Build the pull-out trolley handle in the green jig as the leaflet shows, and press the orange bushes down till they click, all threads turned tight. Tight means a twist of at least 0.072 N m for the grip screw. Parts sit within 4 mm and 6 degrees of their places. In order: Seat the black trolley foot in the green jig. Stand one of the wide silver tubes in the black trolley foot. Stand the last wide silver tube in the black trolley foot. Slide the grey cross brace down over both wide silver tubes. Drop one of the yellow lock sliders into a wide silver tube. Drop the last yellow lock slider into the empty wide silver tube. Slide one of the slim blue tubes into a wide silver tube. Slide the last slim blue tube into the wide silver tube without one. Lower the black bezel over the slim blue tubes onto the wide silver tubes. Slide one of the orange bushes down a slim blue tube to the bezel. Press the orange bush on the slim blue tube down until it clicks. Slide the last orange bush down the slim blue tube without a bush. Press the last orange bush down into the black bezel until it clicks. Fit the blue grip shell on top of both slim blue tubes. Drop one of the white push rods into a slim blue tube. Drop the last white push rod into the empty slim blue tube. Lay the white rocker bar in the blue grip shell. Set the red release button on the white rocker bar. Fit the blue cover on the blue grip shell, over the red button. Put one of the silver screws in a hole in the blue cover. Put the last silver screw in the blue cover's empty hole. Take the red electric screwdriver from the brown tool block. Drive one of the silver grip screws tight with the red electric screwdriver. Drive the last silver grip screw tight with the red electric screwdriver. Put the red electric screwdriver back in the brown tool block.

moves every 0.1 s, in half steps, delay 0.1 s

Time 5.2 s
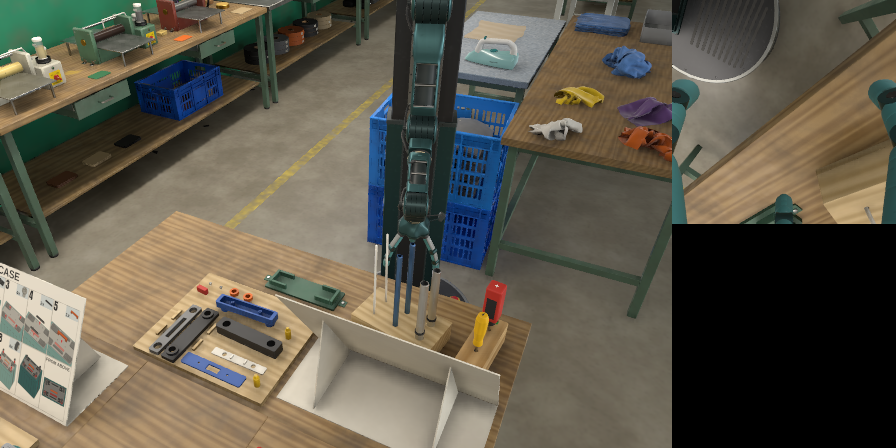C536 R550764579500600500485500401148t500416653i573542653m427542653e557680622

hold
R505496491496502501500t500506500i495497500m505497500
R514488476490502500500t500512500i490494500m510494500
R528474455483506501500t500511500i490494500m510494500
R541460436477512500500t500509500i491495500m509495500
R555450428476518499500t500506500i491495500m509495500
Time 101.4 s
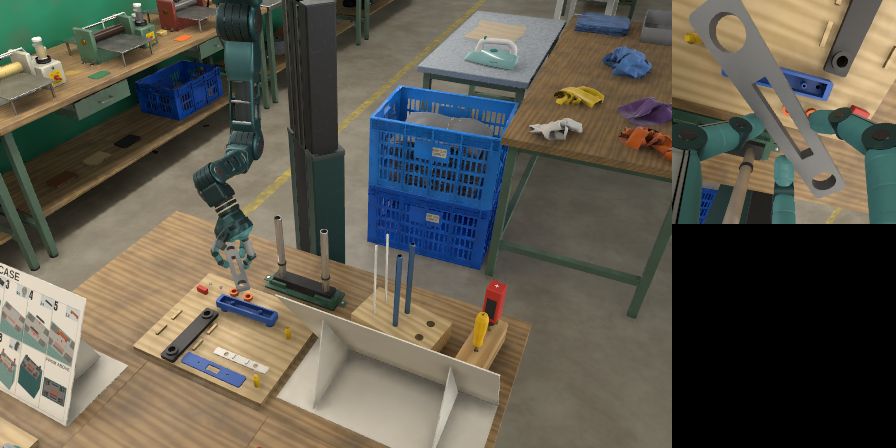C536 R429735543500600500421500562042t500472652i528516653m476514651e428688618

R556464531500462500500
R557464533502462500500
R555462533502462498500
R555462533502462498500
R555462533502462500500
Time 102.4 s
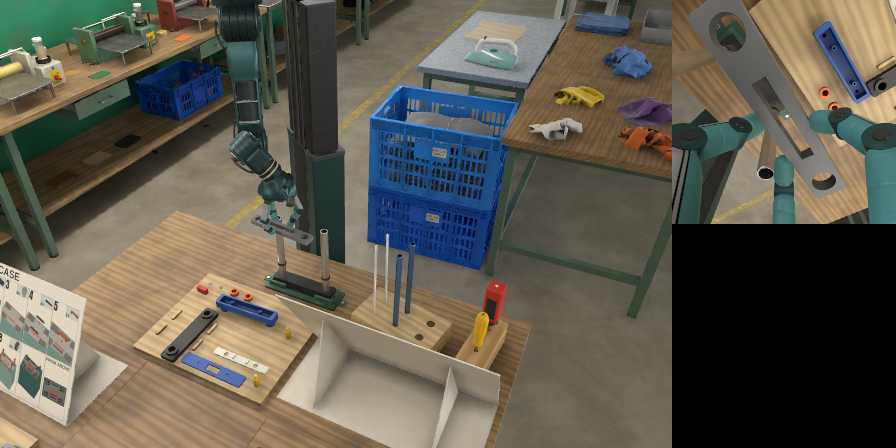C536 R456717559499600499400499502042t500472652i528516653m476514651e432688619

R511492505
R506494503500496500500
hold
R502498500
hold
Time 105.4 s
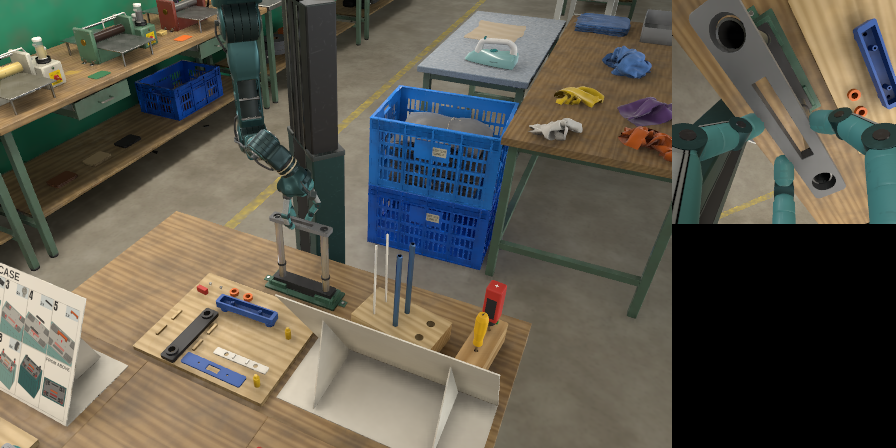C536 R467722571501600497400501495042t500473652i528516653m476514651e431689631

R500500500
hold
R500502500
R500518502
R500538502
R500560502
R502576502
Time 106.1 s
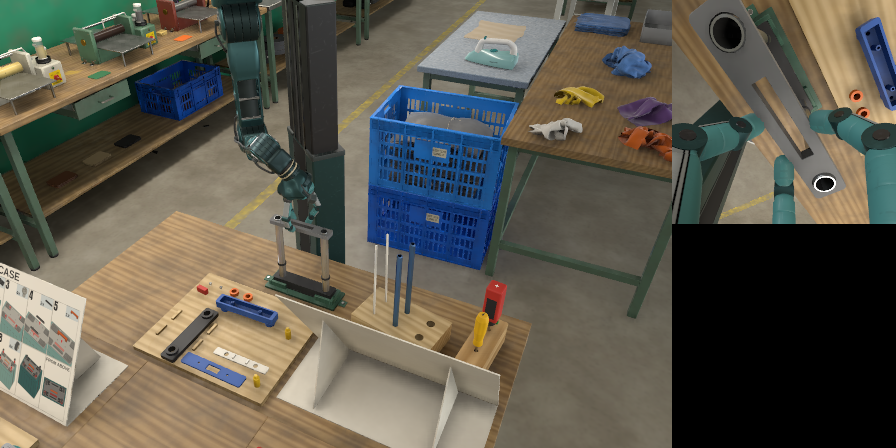C536 R467726571501600497400501495042t500473652i528516653m476514651e431689632

R502586502
R502586502
R500584502
R500582504
R502568504
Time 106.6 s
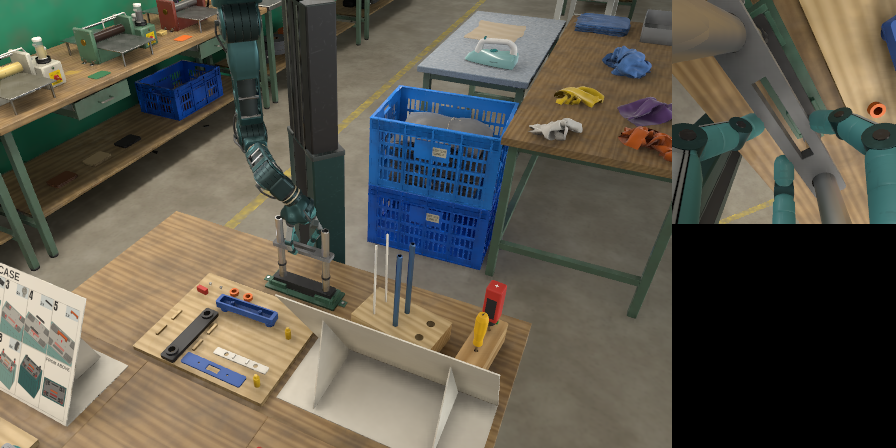C536 R467748572501600498400501495042t500473652i528516653m476514651e430688635

R502550502
R502534500
R500524500
R500516500500502500500
R500512500
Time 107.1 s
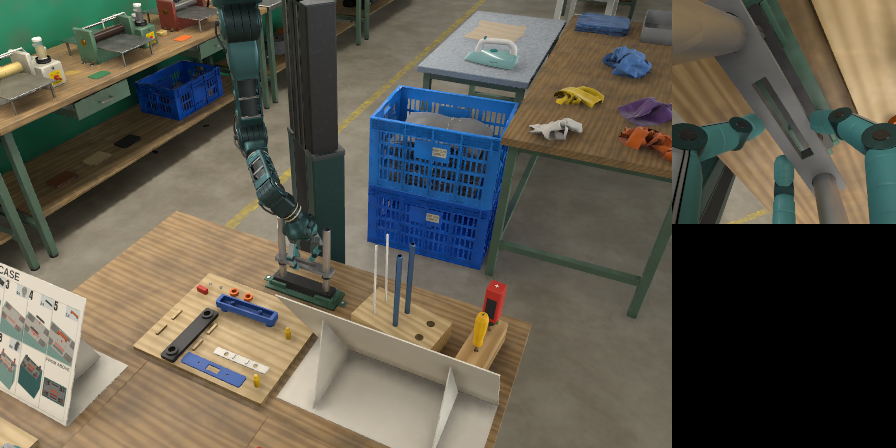C536 R467760572501600498400501495042t500473652i528516653m476514651e430689634

R500508500
hold
hold
hold
Rt500502500i495497499m502499500
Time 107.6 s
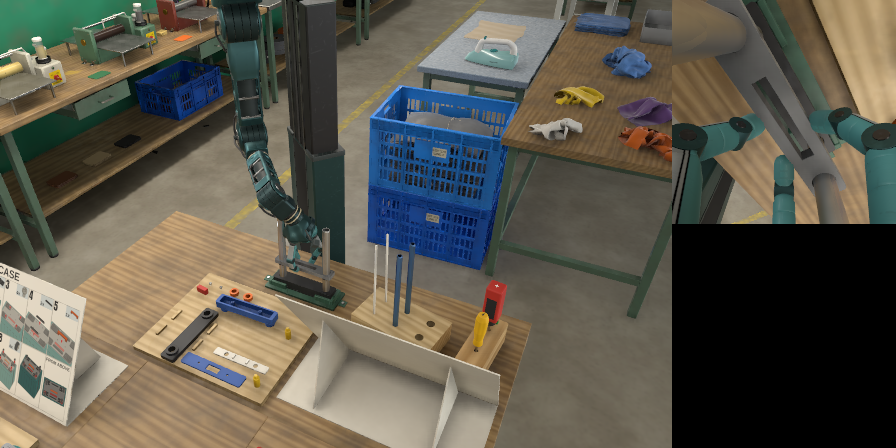C536 R467762572501600497400501496041t500473652i528516653m476514651e430689634

Rt500501500i499500500m501500500
Rt500499500i501500500m499500500
Rt500498500i501501500m498501500
Rt500497500i501501500m498501500
Rt500497500i502501500m497502500
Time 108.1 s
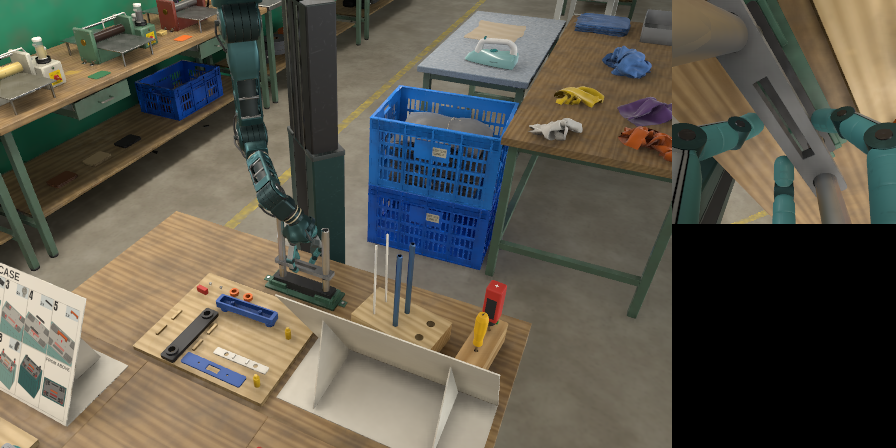C536 R467762572501600497400501496045t500471652i531518653m475514651e430689634

Rt500490500i506504499m492505500
hold
Rt500493500i504502500m494504501
Ri501500500
Ri499499500
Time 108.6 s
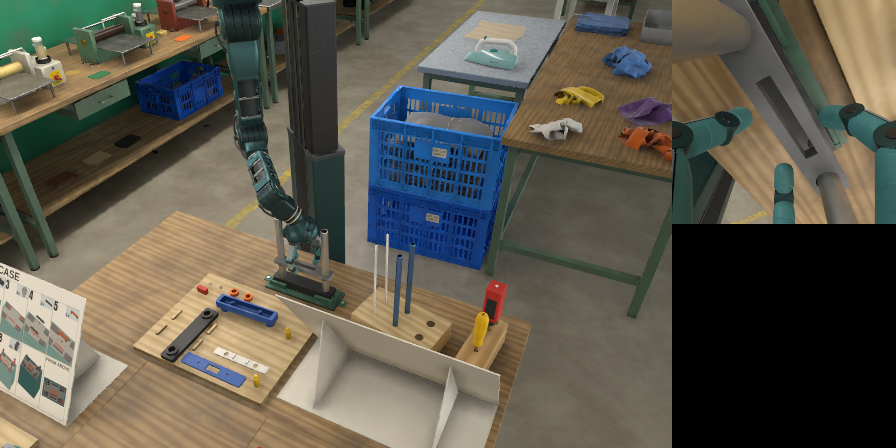C536 R467762572501600498400501496063t500461652i536521652m467519652e430689634

hold
hold
hold
R500480500t500505500i496497500m505497500
R500456500t500511500i491495500m510494500
R500428500t500511500i490494500m510494500
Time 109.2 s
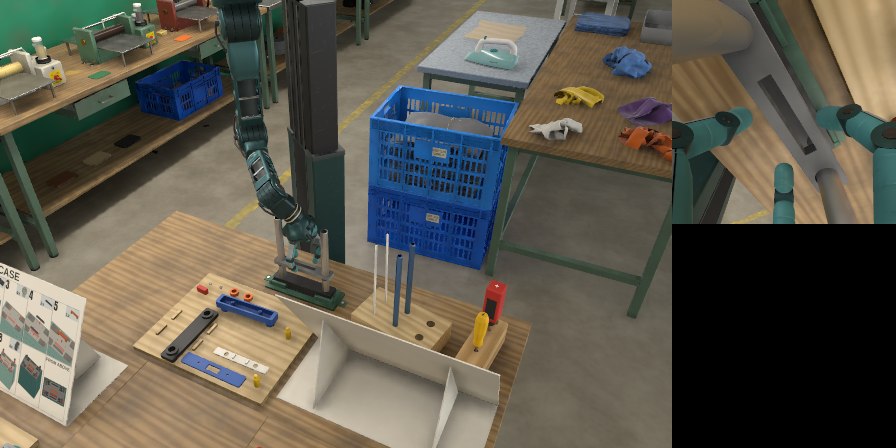C536 R467760572501600497400501496058t500463652i533519652m468518653e430689634

R500410502t500511500i490494500m510494500
R500402502t500504500i491495500m505497500
R500400500t500504500i496498500m504497500
R500398500t500501500m502499499
R500398498t500505499i496498498m506497498
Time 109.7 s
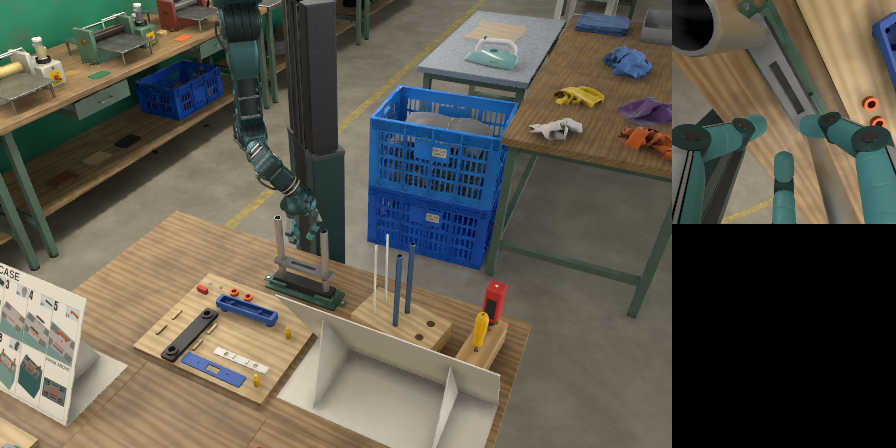C536 R467736572501600497400501496032t500475652i521512652m480512653e430688636

R498398498502504500500t500501500i498499500m501500500
R495400493502510500500t500501500i498499500m502499500
R487416479502522500500t500504499i494497498m505497498
R479436464502532502500t500501500i499499500m501499500
R474458453502538502500i502501501m497501501
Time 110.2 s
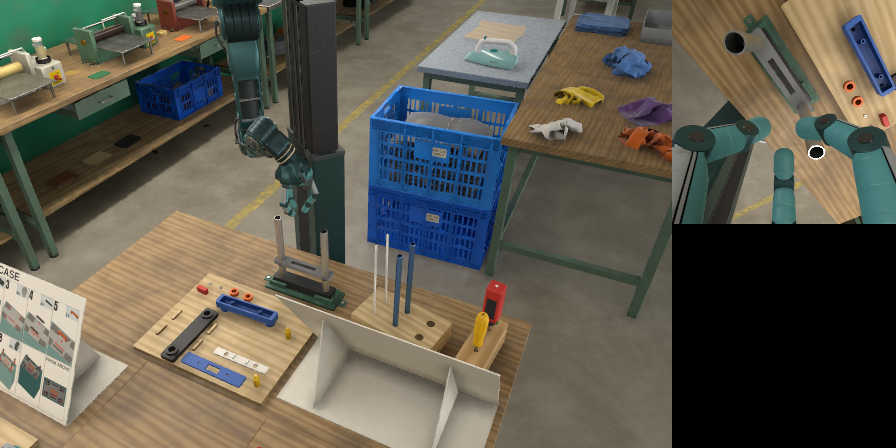C536 R466712569501600497400501507022t500479651i516510651m484509651e432689627

R473472449502540500500t500498501
R473482445500540500500i502501501
R473486443500538502500
R471490443500538502500
R470492441500538500500
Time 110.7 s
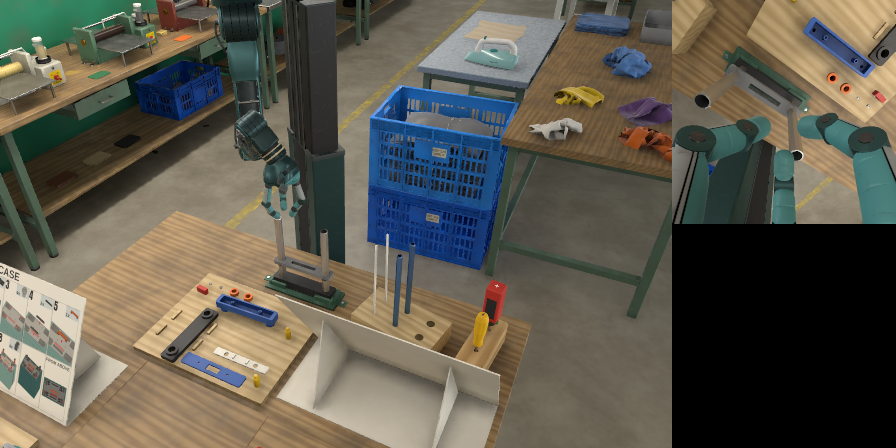C536 R458705556500600499409500541028t500478652i519511653m481511652e434687617

R470494439500538500500
R470494439500538500500
R466496440500538500500
R464496438500538500500
R463496434500538500500
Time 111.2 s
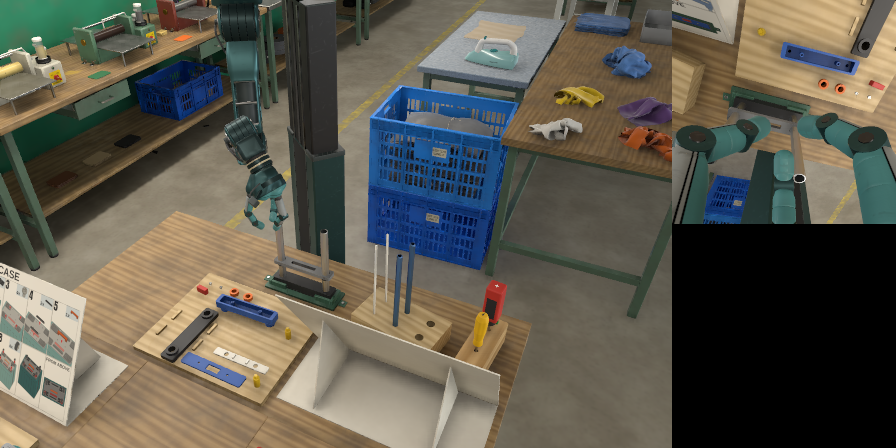C536 R450704540500600500428500569028t500478652i519511653m481511652e433685607

R464496436500536502500
R464496442498532502500
R470496451498526500500
R478498467498518500500
R485498478500510500500
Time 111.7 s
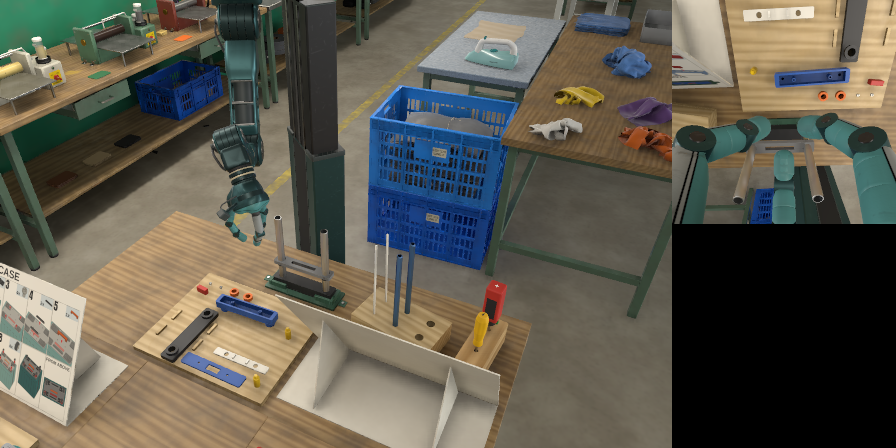C536 R442703525500600500450500587028t500478652i519511653m481511652e432681596

R490498487500506500500
R495498491
R498500496498502500500
hold
hold
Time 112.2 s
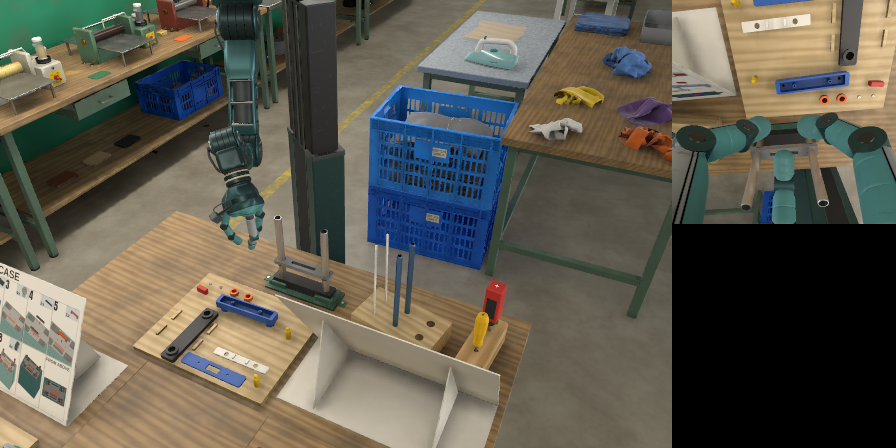C536 R440703522500600500454500589028t500478652i519511653m481511652e431680594

hold
R500502500
R500510500e500508500
R500520500e500518500
R500528500e500530498
R500536500e500538498
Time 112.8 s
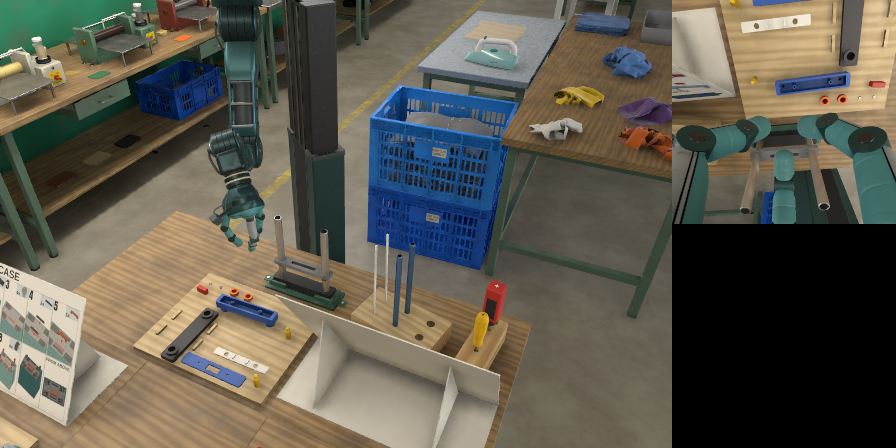C536 R440705522500600500454500589028t500478652i519511653m481511652e431682594

R500544500e500544500
R500552500e500546504
R500554500e500546504
R500550500e500544502
R500544500e500544500
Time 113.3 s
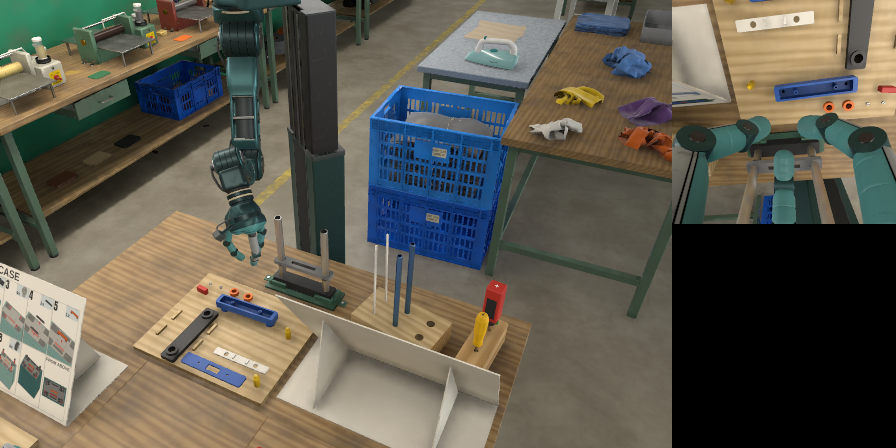C536 R440717522500600500454500589028t500478652i519511653m481511652e431693595

R500542500e500544498
R500544500e500544498
R500544500e500544500
R500542500e500542500
R500540502e500542498
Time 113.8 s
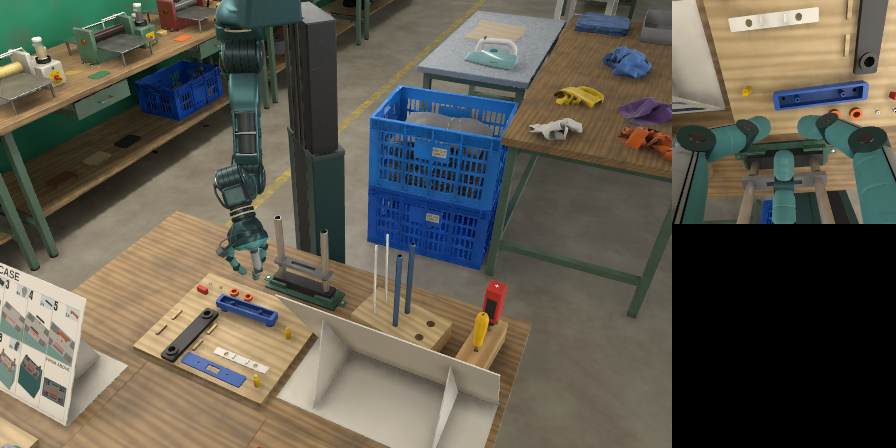C536 R440729522500600500454500589028t500478652i519511653m481511652e431705595

R500542502e500542498
R500546500e500544500
R500544500e500544498
R500542500e500544498
R500542500e500544498
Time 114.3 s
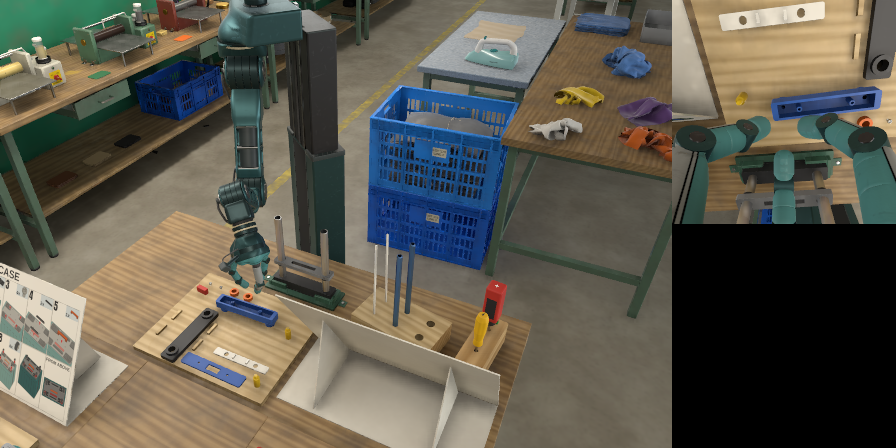C536 R440740522500600500454500589028t500478652i519511653m481511652e431716595

R500544500e500544498
R500546500e500544500
R500544500e500542500
R498544500e500542500
R498542500e500542498
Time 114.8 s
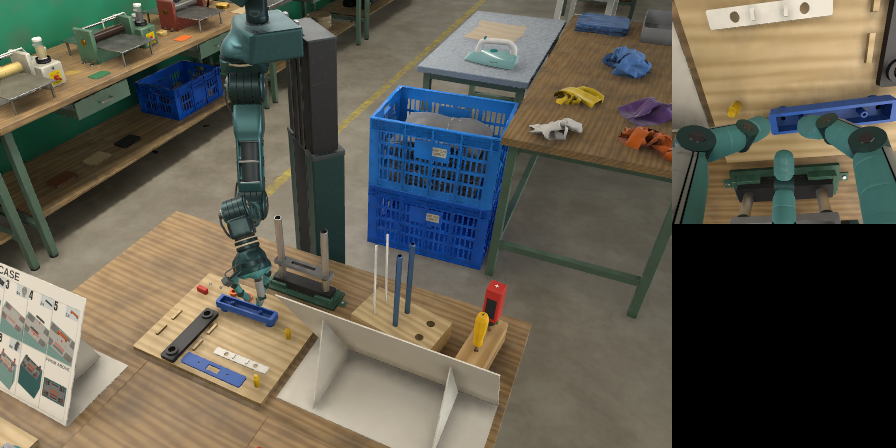C536 R440751522500600500454500589028t500478652i519511653m481511652e431727595

R500544500e500544498
R500542500e500544498
R500540500e502544498
R500530500e501540494
R500522500e501530494
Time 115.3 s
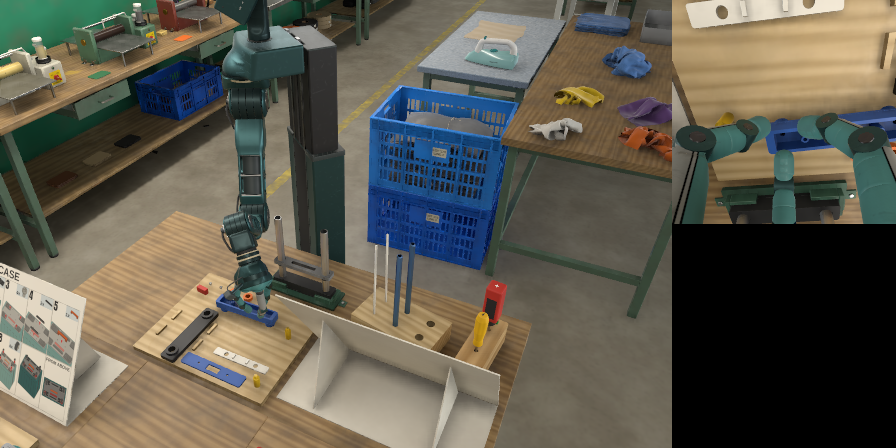C536 R440763522500600500454500589028t500478652i519511653m481511652e431739595

R500510500
hold
hold
hold
hold
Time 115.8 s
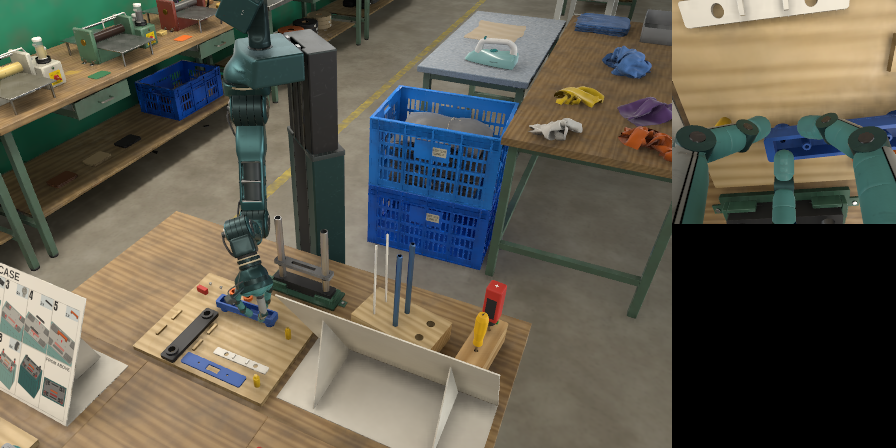C536 R440765522500600500454500589028t500478652i519511653m481511652e431743594

R501502490
R503502473
R505500441
R507500412
R509500396
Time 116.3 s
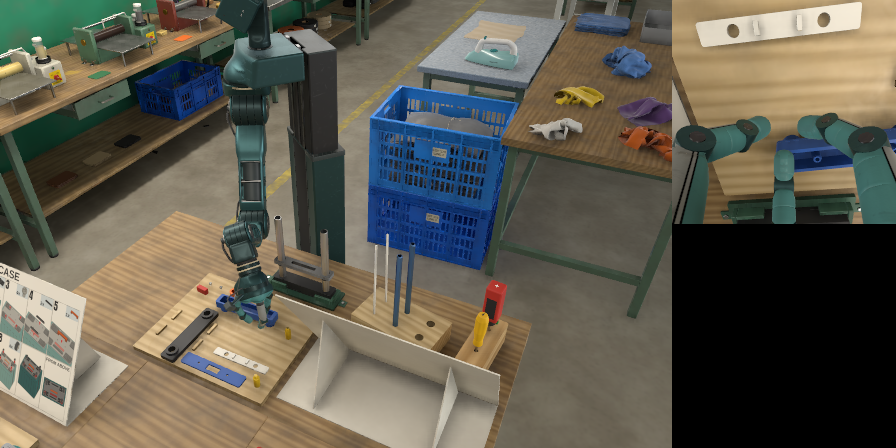C536 R440765514500600500454500589028t500478652i519511653m481511652e431740589

R509500392
R509500392
R507500398498500500500
R508500416
R506498435
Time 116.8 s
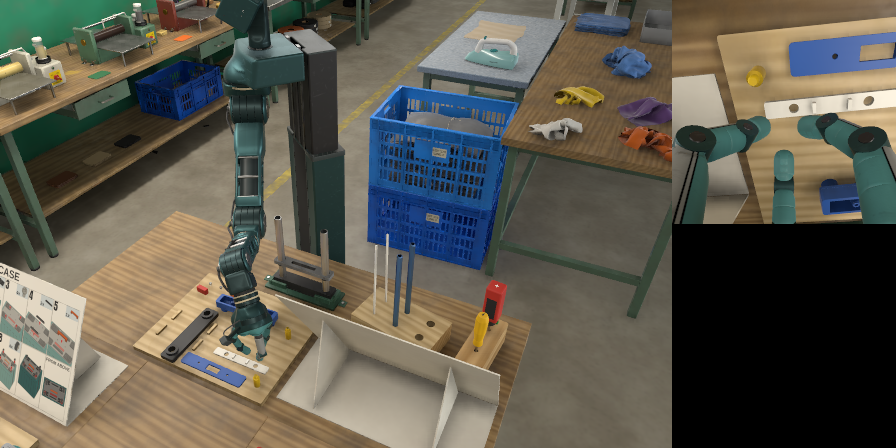C536 R442766487500600501454499589028t500478652i519511653m481511652e433724568

R504500455
R502498469498500500500
R502500482
R501500490
R501500496
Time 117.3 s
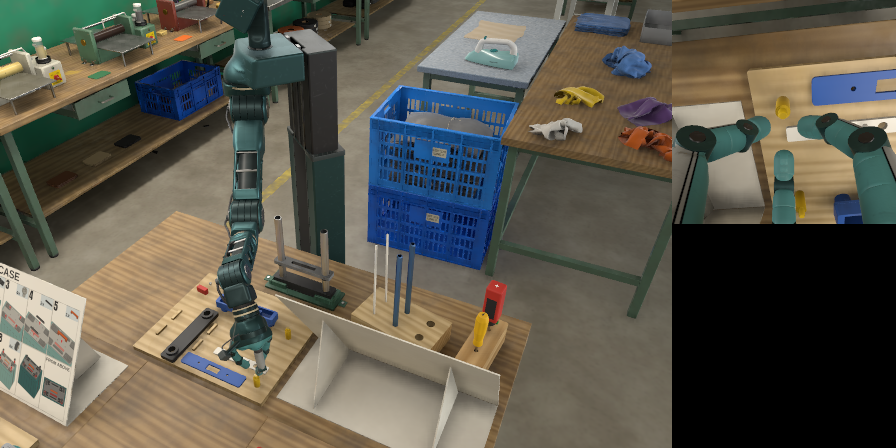C536 R443766478500600501454499589028t500478652i519511653m481511652e433713559

hold
hold
hold
R496516499
R496532497
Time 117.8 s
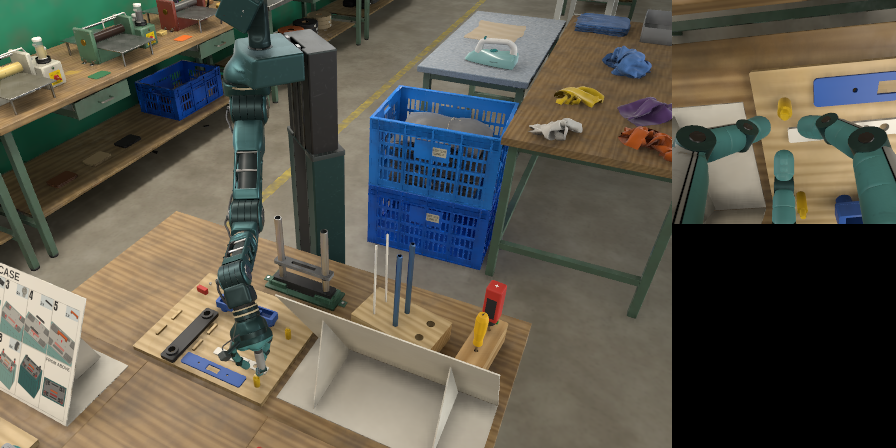C536 R443766477500600500454500589028t500478652i519511653m481511652e433712559

R496544497
R498544498
R498538500
R500526500
R500516500
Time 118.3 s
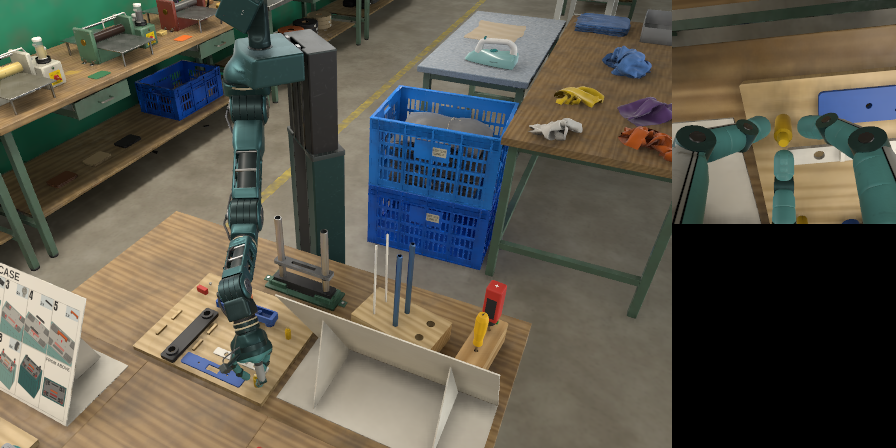C536 R442776477500600501454499589028t500478652i519511653m481511652e433711558

R500512500
R500508500
hold
hold
hold
Rt500505500i495497500m504498500
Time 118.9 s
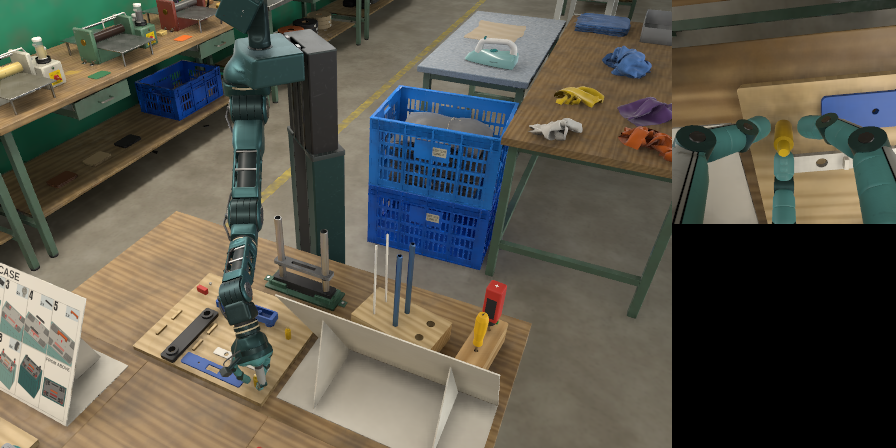C536 R442778477500600500454500589028t500478652i519511653m481511652e433710558

hold
Rt500505500i495497500m504498500
Rt500505500i495497500m504497500
Rt500505500i495497500m504498500
Rt500505500i495497500m504497500
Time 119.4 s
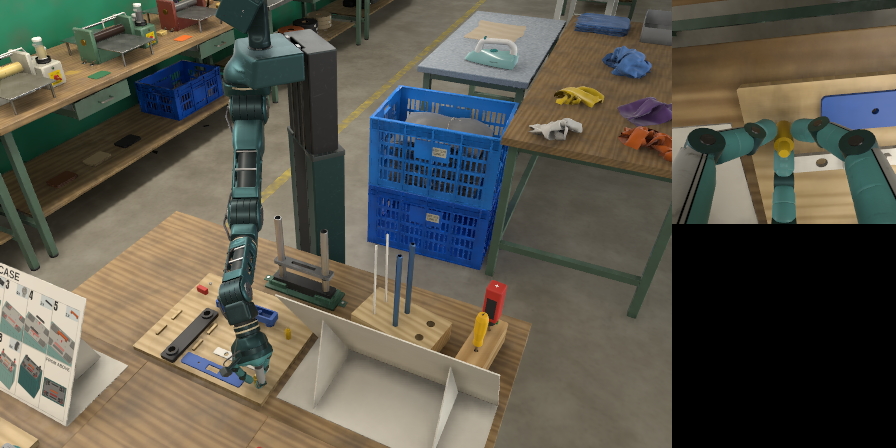C536 R442778477500600500454500589015t500485653i513508653m486508653e433710558

Rt500502499i496498498m503498498
Rt500506496i491495494m509495495
Rt500510494i486492491m513492492
Rt500511494i486492491m514492492
Rt500510495
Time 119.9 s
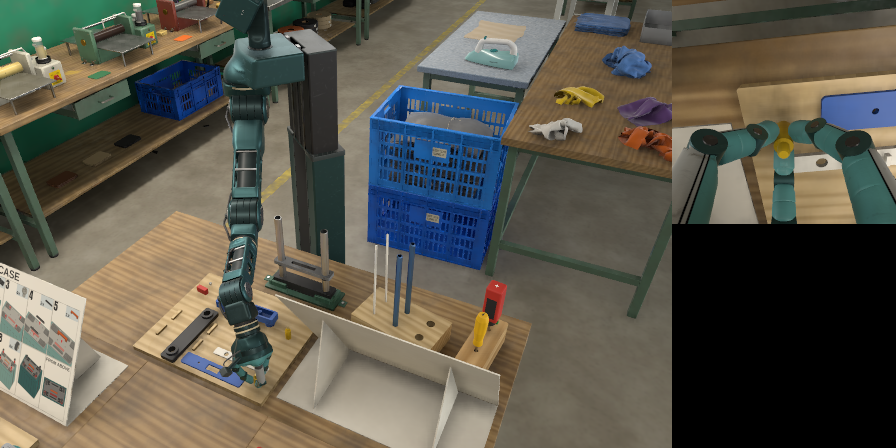C536 R442778477500600500454500589011t500486652i511507652m487508652e433710558

hold
hold
R500482500
R500464500
R500442502
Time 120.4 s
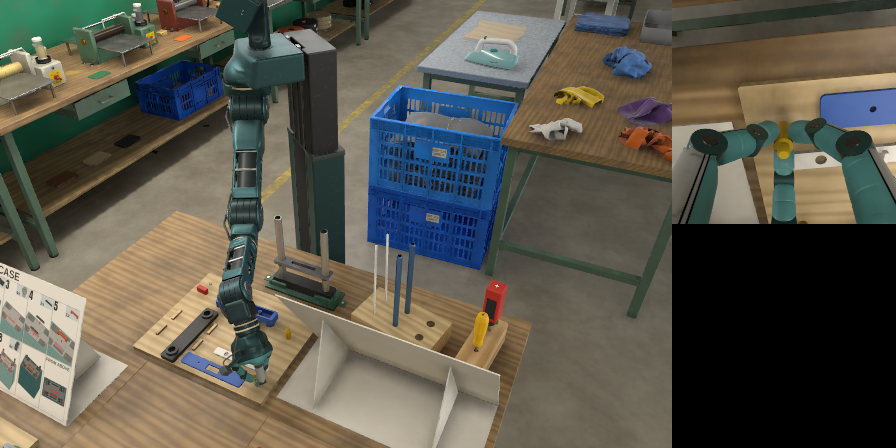C536 R442776477500600500454500589011t500486652i511506652m487508652e433711558

R500438512
R497470539
R494514567
R495532571
R495522557
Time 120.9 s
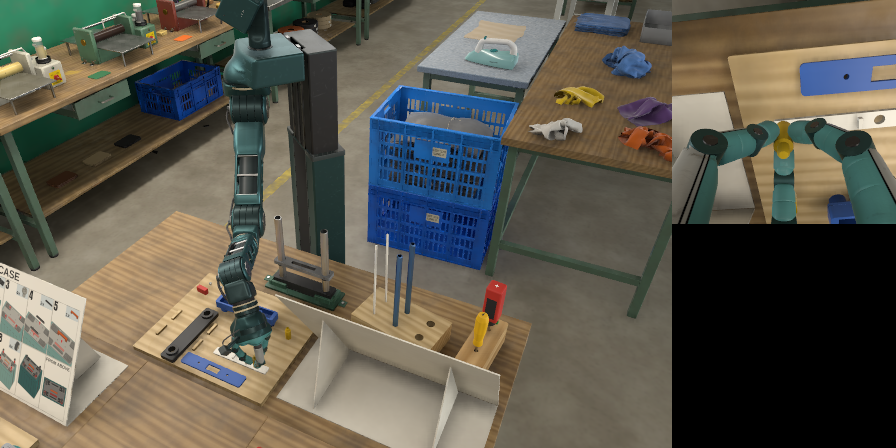C536 R442769486500600500454500589011t500486652i511506652m487508652e433721565

R497514539
R499510524
R500506514
R499504510
hold
